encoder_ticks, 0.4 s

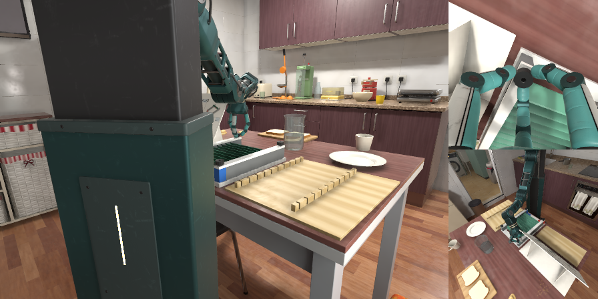R joints 6 48 54 36 -78 119, 672 3 89, 6 2 -100, -59 -80 -5, 25, tips 0 -21 154, 19 11 154, -18 10 154. Torso joints 648. Base. Camera -450 -238 322, 93 25 -26, 26 -97 -2
2120,2591,2659,2461,1164,3405,25,0,-21,154,19,11,154,-18,10,154,648,0,0,2048

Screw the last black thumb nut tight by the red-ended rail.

2110,2556,2730,2394,1219,3570,8,0,-10,149,6,3,147,-3,2,147,648,0,0,2048
